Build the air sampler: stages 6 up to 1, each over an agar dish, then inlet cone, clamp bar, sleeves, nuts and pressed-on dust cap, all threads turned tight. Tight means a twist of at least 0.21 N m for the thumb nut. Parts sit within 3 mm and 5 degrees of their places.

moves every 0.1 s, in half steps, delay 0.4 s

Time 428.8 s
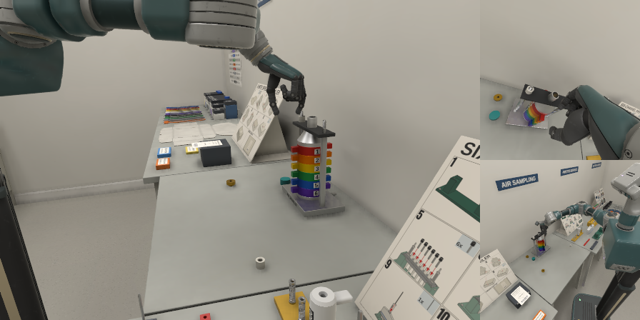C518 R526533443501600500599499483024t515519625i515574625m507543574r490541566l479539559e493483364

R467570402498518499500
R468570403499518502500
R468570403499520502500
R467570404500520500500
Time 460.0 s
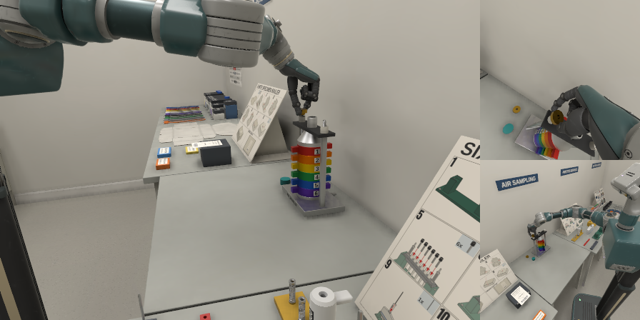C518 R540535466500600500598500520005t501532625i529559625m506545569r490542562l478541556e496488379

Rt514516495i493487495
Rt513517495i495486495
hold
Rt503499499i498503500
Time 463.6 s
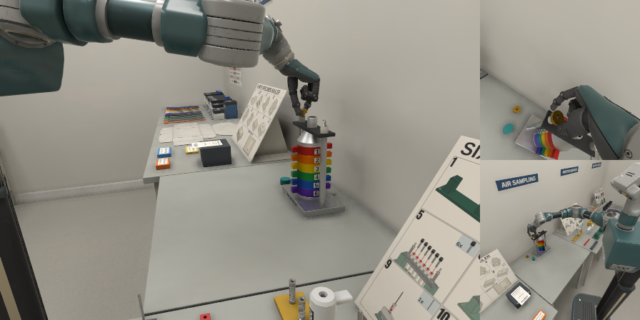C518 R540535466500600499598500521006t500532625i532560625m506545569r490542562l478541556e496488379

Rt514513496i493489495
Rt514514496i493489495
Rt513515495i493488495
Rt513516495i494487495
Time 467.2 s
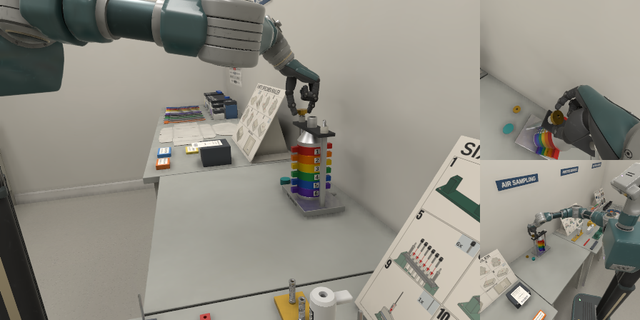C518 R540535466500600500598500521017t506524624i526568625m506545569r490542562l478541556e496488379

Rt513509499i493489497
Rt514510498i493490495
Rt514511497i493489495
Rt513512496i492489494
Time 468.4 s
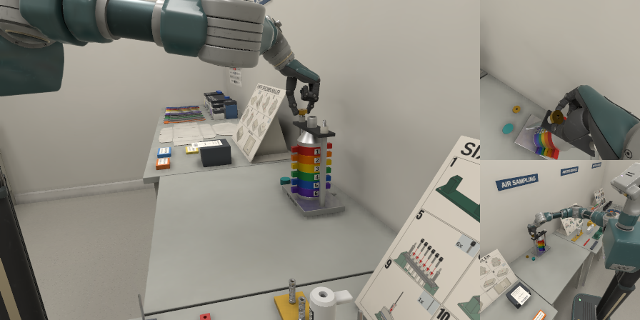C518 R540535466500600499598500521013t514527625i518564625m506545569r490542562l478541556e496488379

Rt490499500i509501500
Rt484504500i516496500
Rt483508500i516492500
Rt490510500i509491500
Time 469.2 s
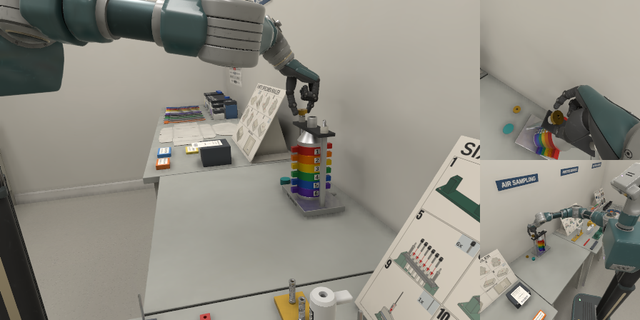C518 R540535466500600500598500521015t503526624i530567625m506545569r490542562l478541556e496488379

Ri493489496
Rt514510497i493489495
Rt514511497i492489495
Rt515513496i492489495
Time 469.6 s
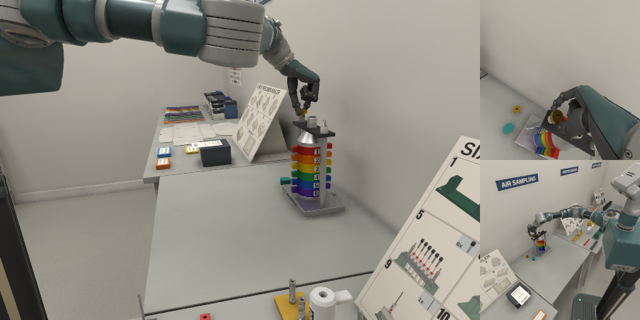C518 R540535466500600500598500520004t501533625i531559625m506545569r490542562l478541556e496488379

Rt515514496i493488495
Rt514516495i494487495
Ri495485495
Rt509518494
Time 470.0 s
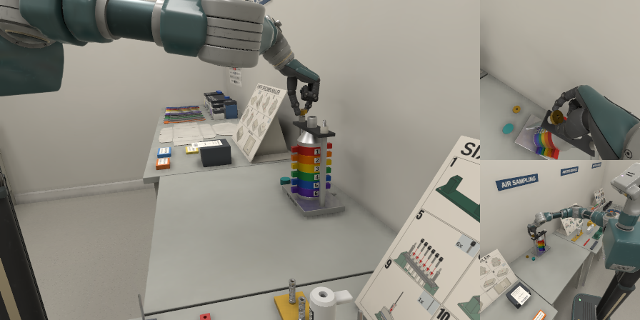C518 R540535466500600500598500521009t505529625i527562625m506545569r490542562l478541556e496488379

Rt502499499i497502500
Rt501496499i500505500
R497498503t499496500i501505500
Rt493498500i507503500
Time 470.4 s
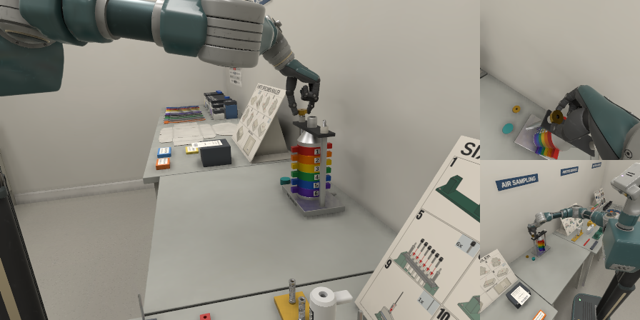C518 R540535466500600499598500521013t516526625i517565625m506545569r490542562l478541556e496488379

Rt486502500i513498500
Rt482507500i516494500
Rt487509500i512492500
Rt496511500i503490499
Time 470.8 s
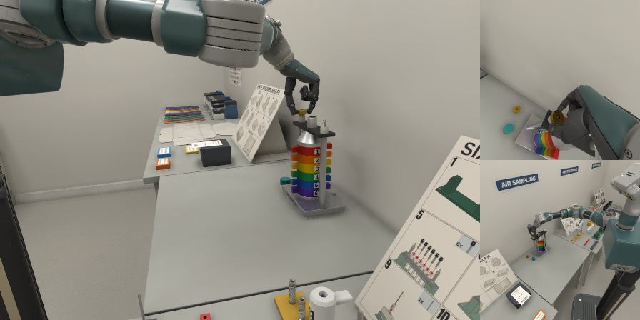C518 R540535466500600500598500521018t518524624i515569625m506545569r490542562l478541556e496488379

Rt506514499i495487497
Rt511515498i491485495
Rt513510499i493489497
Rt514510498i494490496
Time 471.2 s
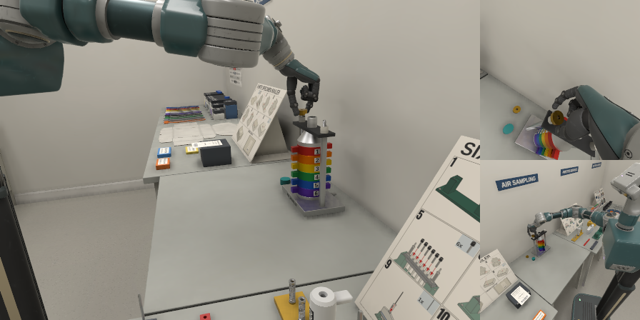C518 R540535466500600500598500521012t501528625i532565625m506545569r490542562l478541556e496488379

Ri494490496
Rt514511497i493490495
Rt514513496i492489495
Rt514514496i492489495
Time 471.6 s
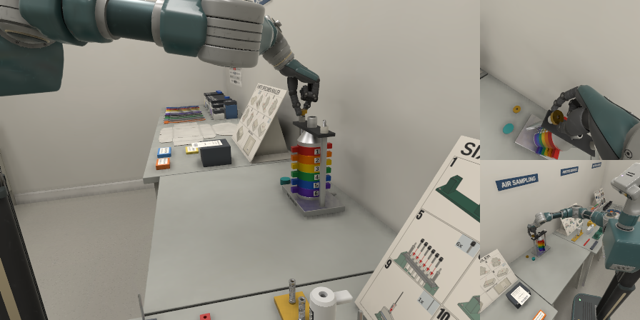C518 R540535466500600500598500521004t502533625i529559625m506545569r490542562l478541556e496488379

Rt513516495i493487495
Rt512517495
Rt511518494i498485495
Rt505501499i498502500
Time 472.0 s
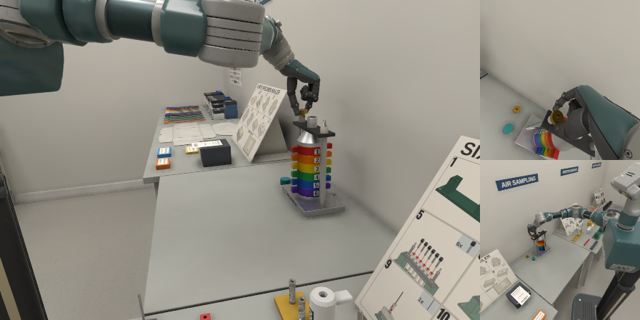C518 R540535466500600500598500521010t506529625i525562625m506545569r490542562l478541556e496488379

Rt503498499i498505500
Rt501497499i499505500
Rt496498500i503503500
Rt489500500i511500500
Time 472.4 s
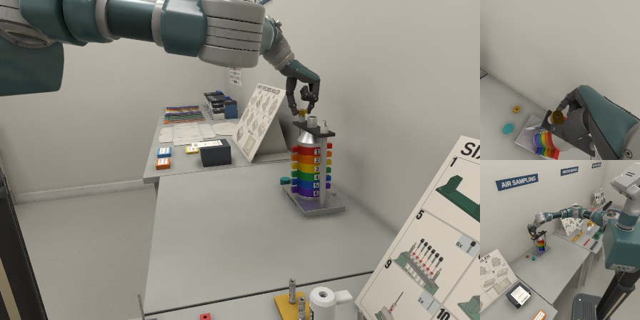C518 R540535466500600499598500521014t515526625i517564625m506545569r490542562l478541556e496488379

Rt483505500i516495500
Rt484508500i515493500
Rt492510500i507491499
Rt503512500i498488498
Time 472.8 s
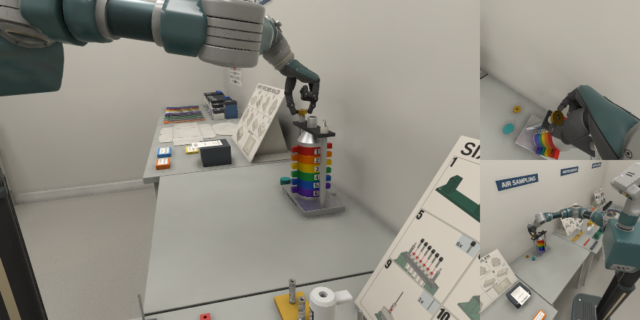C518 R540535466500600500598500521019t517523624i516569625m506545569r490542562l478541556e496488379

Rt510515498i492485496
Rt514511499i492488497
hold
Rt514510499i493490496
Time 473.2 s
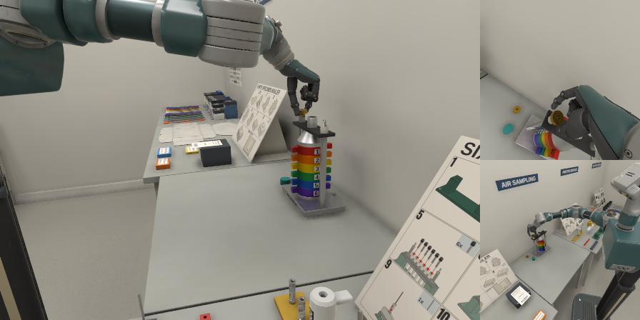C518 R540535466500600500598500521009t499529625i533563625m506545569r490542562l478541556e496488379

Rt513511497i493490495
Rt513513496i492489494
Rt514514495
Rt513515495i493488495
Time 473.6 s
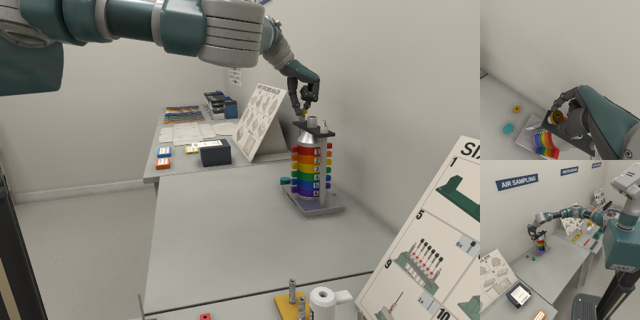C518 R540535466500600500598500521006t503531625i529559625m506545569r490542562l478541556e496488379

Rt512517495
Rt511517495i496486496
Rt505501499i496502500
Rt503499499i497504500
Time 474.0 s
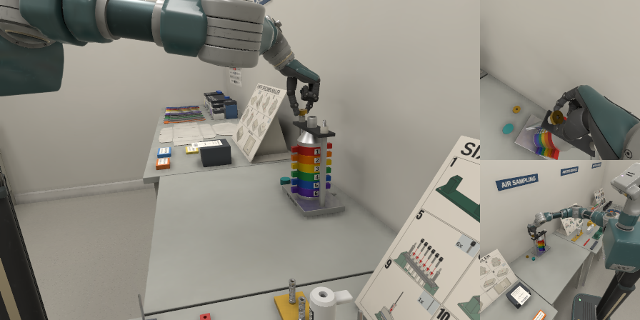C518 R540535466500600500598500521011t508528625i523563625m506545569r490542562l478541556e496488379

Rt502496500i498505500
Rt499497500i501504500
Rt492499500i508502500
Rt485503500i514497500
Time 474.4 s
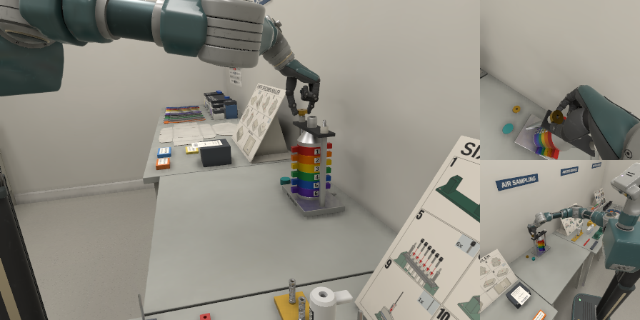C518 R540535466500600499598500521014t516526625i516565625m506545569r490542562l478541556e496488379

Rt483508500i516493500
Rt489509500i511491500
R497500500t499511499i502490498
Rt508514499i494486497
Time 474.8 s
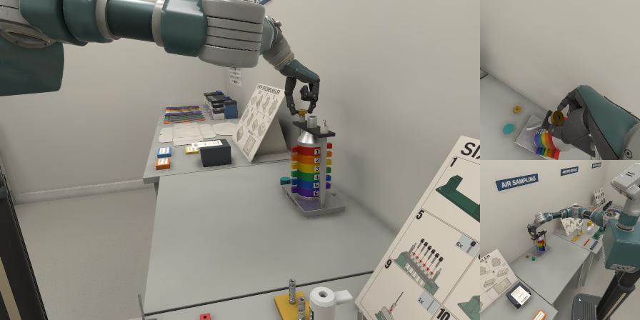C518 R540535466500600500598500521020t515523625i517570625m506545569r490542562l478541556e496488379

Rt512515497i491485495
Rt513511499i493489497
Rt513510498i493490496
Rt514511498i493490496
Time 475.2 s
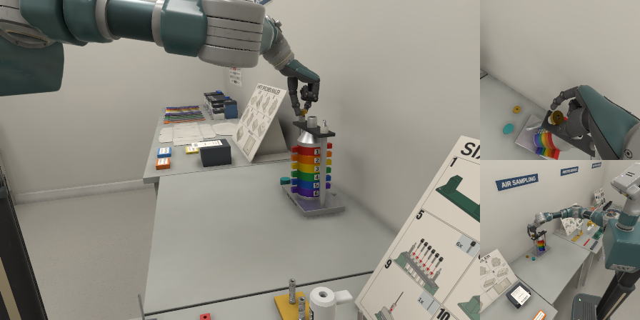C518 R540535466500600500598500521007t500531625i533561625m506545569r490542562l478541556e496488379

Rt514512497i492490495
Rt514513496i492489495
Rt515515495i493488495
Ri494487495
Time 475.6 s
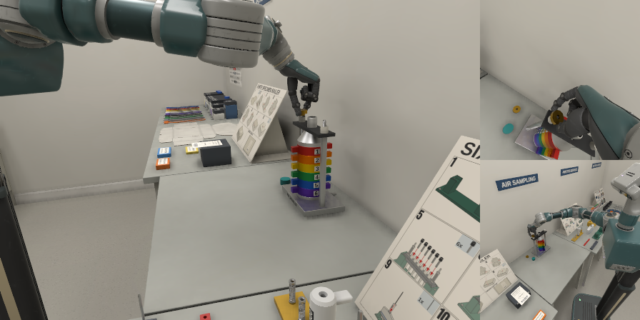C518 R540535466500600500598500521006t503531625i529559625m506545569r490542562l478541556e496488379

Rt512518495i495486495
Rt510518494
Rt504501499i497502500
Rt502498499i499505500
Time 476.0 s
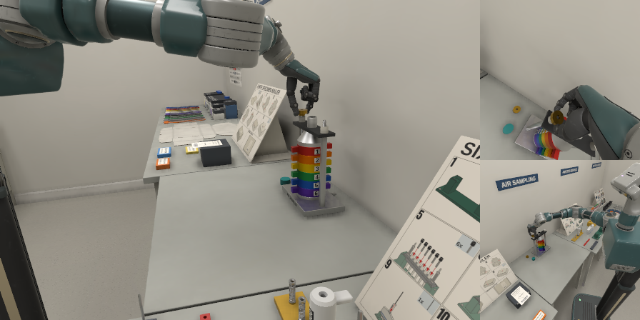C518 R540535466500600500598500521012t509527625i522563625m506545569r490542562l478541556e496488379

Rt500497500i500505500
Rt495498500i505503500
Rt487501500i512499500
Rt483506500i517495500
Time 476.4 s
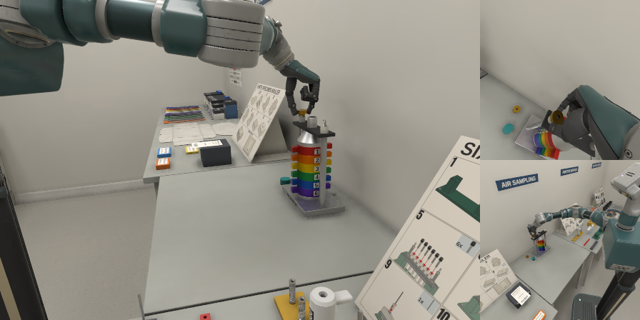C518 R540535466500600499598500521014t517525625i515565625m506545569r490542562l478541556e496488379

Rt485508500i514493500
Rt495510499i506491499
Rt505513499i496487498
Rt511516498i491485496
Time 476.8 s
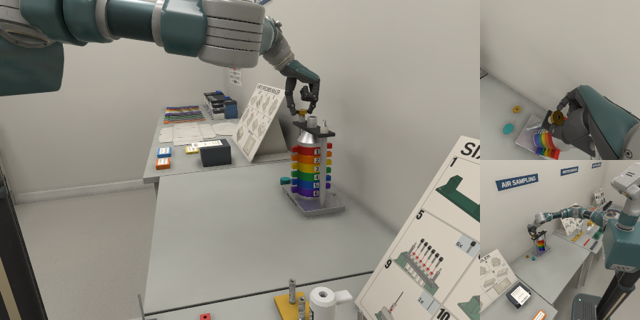C518 R540535466500600500598500521019t513523625i520569625m506545569r490542562l478541556e496488379

Rt514511499
hold
Rt514510498i494490496
Rt513512497i493490495
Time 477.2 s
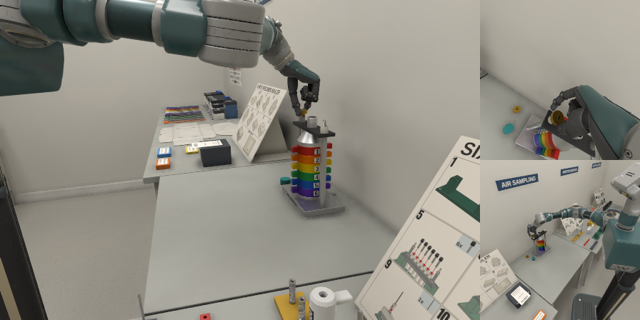C518 R540535466500600499598500521005t500532624i532559625m506545569r490542562l478541556e496488379

Rt513513496i492489495
Rt513514496i492489495
Rt513515495i493488495
Rt513517495i495487495
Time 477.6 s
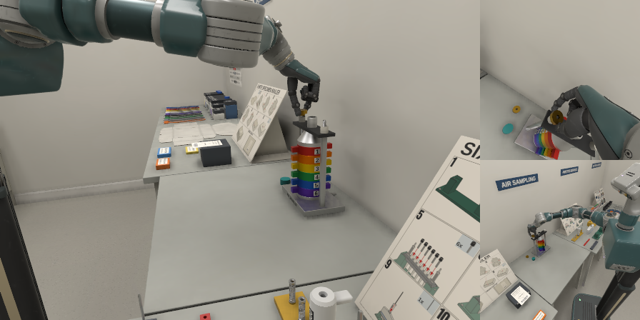C518 R540535466500600500598500521006t504531625i529559625m506545569r490542562l478541556e496488379

Ri497486495
Rt505501499i497502500
Rt503498499i498504500
Rt502497499i499506500
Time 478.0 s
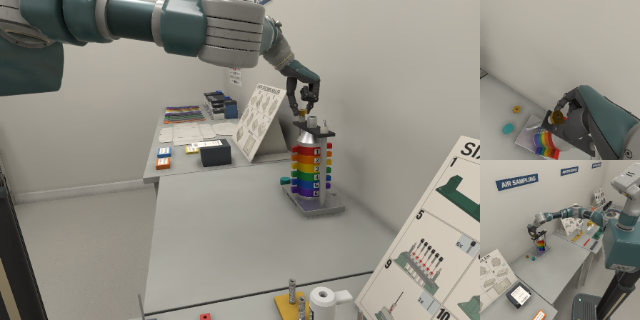C518 R540535466500600500598500521012t510527625i521563625m506545569r490542562l478541556e496488379

Rt498498500i502504500
Rt490500500i509501500
Rt484504500i515496500
Rt483508500i516493500
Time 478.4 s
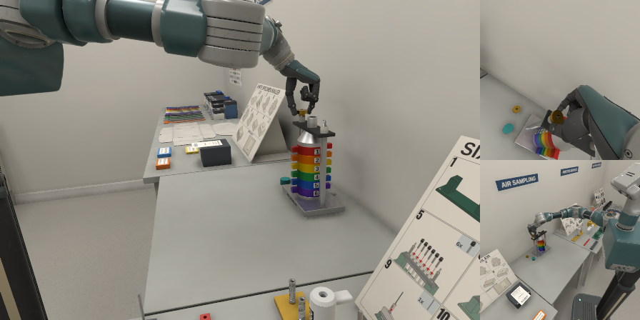C518 R540535466500600500598500521016t517525625i515566625m506545569r490542562l478541556e496488379

Rt490509500i509492500
Rt501512499i500489498
Rt510515498i493485496
Rt512516497i491485495
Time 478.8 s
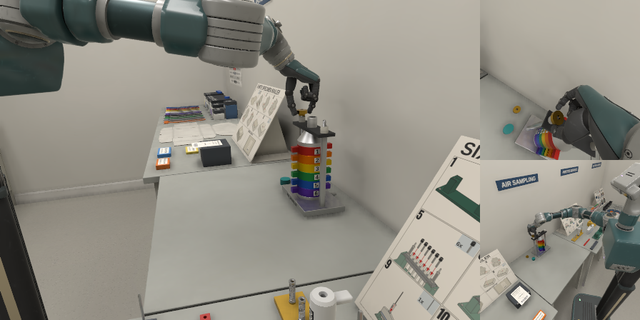C518 R540535466500600500598500521018t509524625i524569625m506545569r490542562l478541556e496488379

Rt513510499i493489497
Rt513510499
Rt514510498i493490496
Rt515512497i492490495
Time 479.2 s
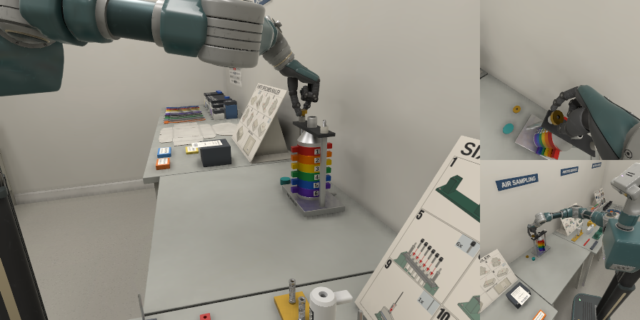C518 R540535466500600499598500521004t501532624i531559624m506545569r490542562l478541556e496488379

Rt515513496i491489495
Rt515515495i492488494
Rt514516495i494487495
Ri496486495
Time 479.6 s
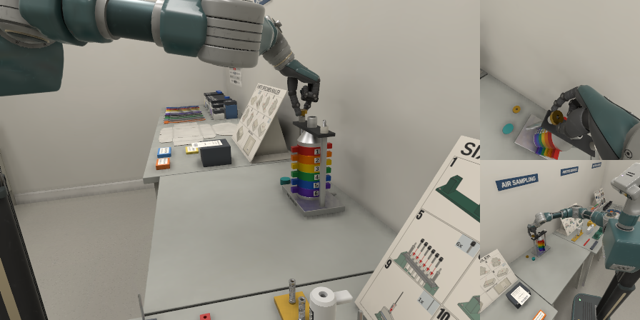C518 R540535466500600500598500521006t503531625i529560625m506545569r490542562l478541556e496488379

Rt510519494
R496498502t503500499i497503500
Rt501497499i498506500
Rt499497500i500505500
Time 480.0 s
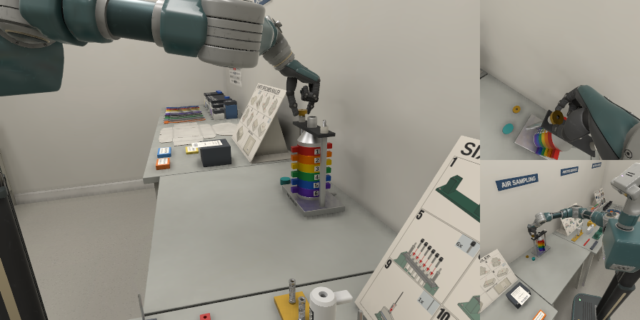C518 R540535466500600499598500521013t511526625i519564625m506545569r490542562l478541556e496488379

Rt493498500i506503500
Rt486502500i513498500
Rt483507500i517494500
Rt487509500i513492500
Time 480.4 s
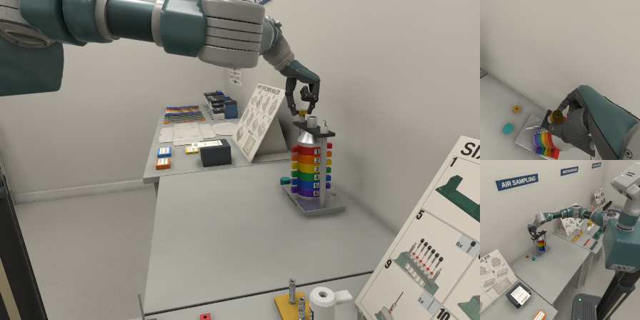C518 R540535466500600499598500521016t518525624i515567625m506545569r490542562l478541556e496488379

Rt497511500i504490499
Rt506514499i495487497
Rt511515498i491485496
Rt513510499i493489497
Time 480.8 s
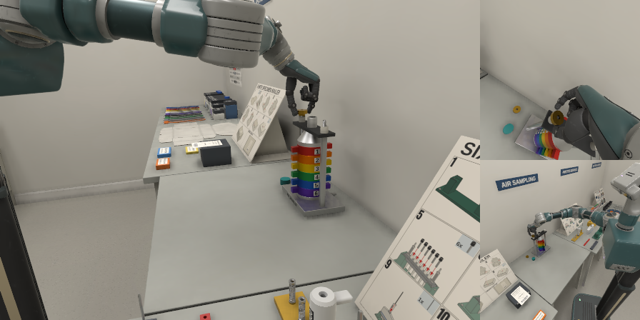C518 R540535466500600500598500521016t505525625i527568625m506545569r490542562l478541556e496488379

Rt513509498
Rt514510498i494490496
Rt514511497i493490495
Rt514512496i492489494
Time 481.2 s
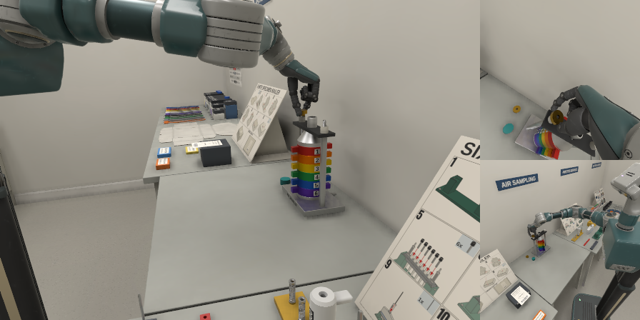C518 R540535466500600500598500521004t501533625i530559625m506545569r490542562l478541556e496488379

Rt514514495i492489494
Rt514515495i493488495
Ri494487495
Rt511518495i497486496
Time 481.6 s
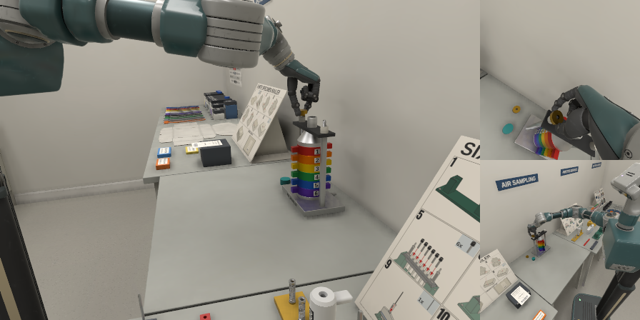C518 R540535466500600500598500521008t505530625i528560625m506545569r490542562l478541556e496488379

Rt505501499i497502500
Rt503498499i499505500
Rt501497499i499505500
Rt496498500i504503500
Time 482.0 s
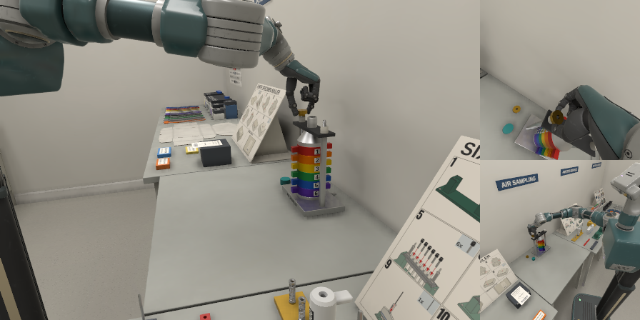C518 R540535466500600499598500521013t513526625i518564625m506545569r490542562l478541556e496488379

Rt488500500i510500500
Rt483505500i516495500
Rt484508500i515492500
Rt492510500i507491500
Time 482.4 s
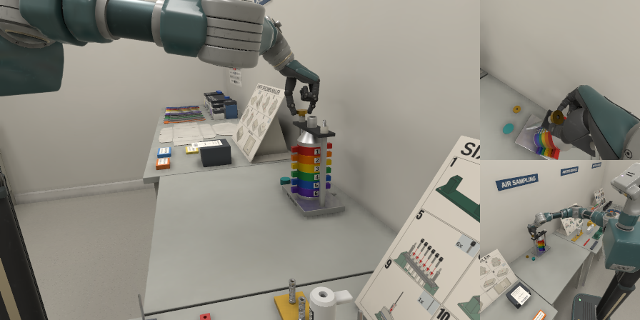C518 R540535466500600500598500521017t518524624i515569625m506545569r490542562l478541556e496488379

R497500500t503512499i498488498
Rt510515498i492485496
Rt514511499
Ri493490496
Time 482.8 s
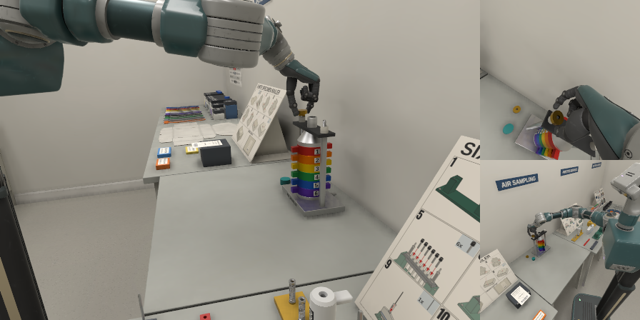C518 R540535466500600500598500521013t502527624i530566625m506545569r490542562l478541556e496488379

Rt514510499i493490496
Rt513511497i492490495
Rt513512496i492489495
Rt514513496i492489495
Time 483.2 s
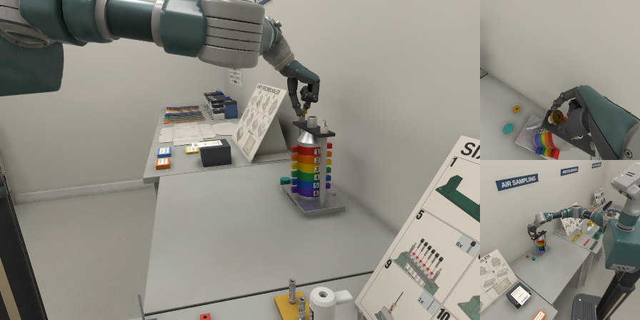C518 R540535466500600500598500521003t501533624i531558625m506545569r490542562l478541556e496488379

Rt514515495i493488495
Rt513516495i495487495
Ri497486495
Rt505501499i497501500
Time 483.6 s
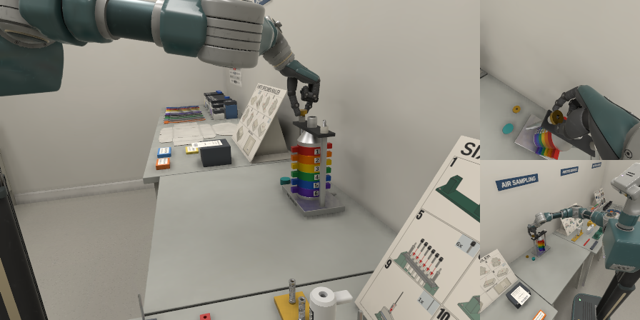C518 R540535466500600500598500521009t506529625i526562625m506545569r490542562l478541556e496488379

Rt503499499i498504500
Rt502497499i498506500
Rt499498500i501504500
Rt492499500i507502500
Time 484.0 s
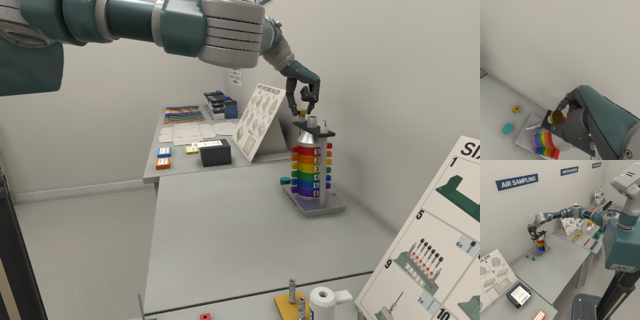C518 R540535466500600499598500521013t515526625i517564625m506545569r490542562l478541556e496488379

Rt485503500i514497500
Rt483507500i516493500
Rt488509500i511492500
Rt499511500i502490499
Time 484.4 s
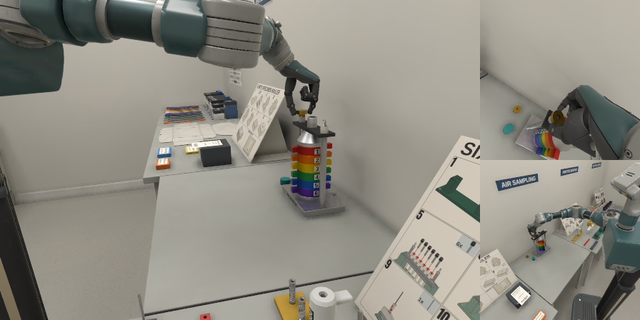C518 R540535466500600500598500521019t518524624i515570625m506545569r490542562l478541556e496488379

Rt508514499i494486497
Rt512515498i491485495
Rt513510499i493489496
Rt513510499
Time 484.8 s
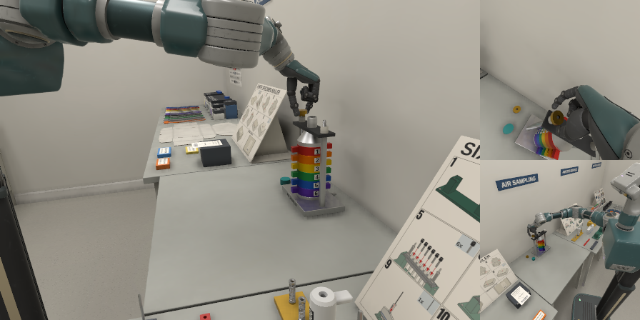C518 R540535466500600500598500521011t500528624i532564625m506545569r490542562l478541556e496488379

Rt514510498i493490496
Rt514512497i492490495
Rt515513496i492489495
Rt515514495i493488495
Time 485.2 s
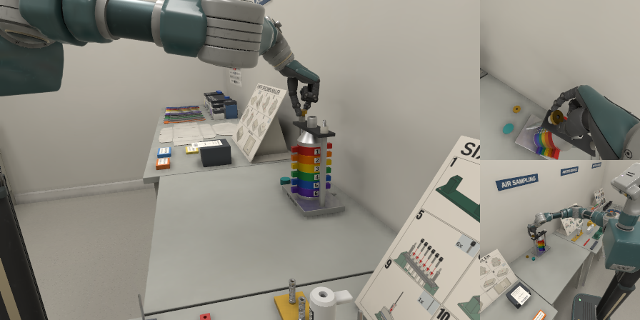C518 R540535466500600500598500520004t502533625i530559625m506545569r490542562l478541556e496488379

Rt514516495i494487495
Rt513517495i495486495
hold
Rt504501499i497502500
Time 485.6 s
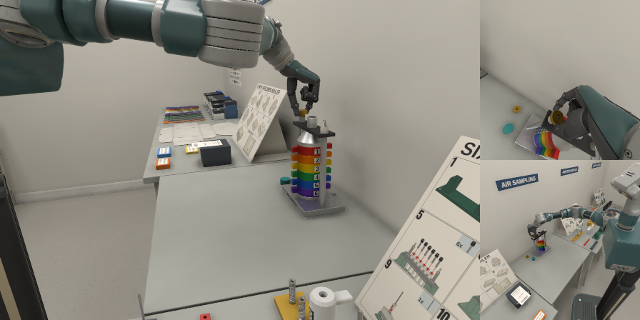C518 R540535466500600500598500521010t506528625i524563625m506545569r490542562l478541556e496488379

Rt502497499i499505500
Ri500505500
Rt495498500i505503500
Rt488502500i512499500
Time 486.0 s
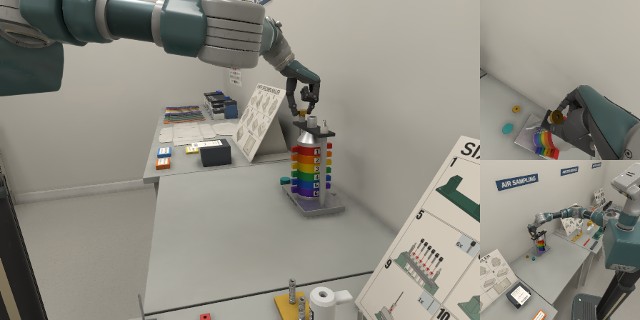C518 R540535466500600499598500520014t516526625i516565625m506545569r490542562l478541556e496488379

Rt482506500i516495500
Rt485508500i514493500
Rt494510500i505491499
Rt505513499i497487497
